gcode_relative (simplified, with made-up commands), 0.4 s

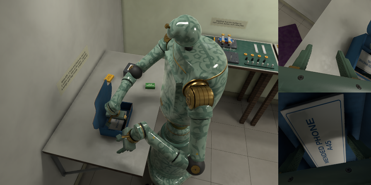R 424 -23 20, -9 -27 -96, 95 -31 -1, 99. L 421 244 141, 57 -15 -81, -1 -99 17, 55. Base. Camera 387 841 1145, -8 -70 -71, -99 11 1

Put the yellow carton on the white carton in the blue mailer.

T1 G91 G1 X0.2 Y-0.5 Z47.5
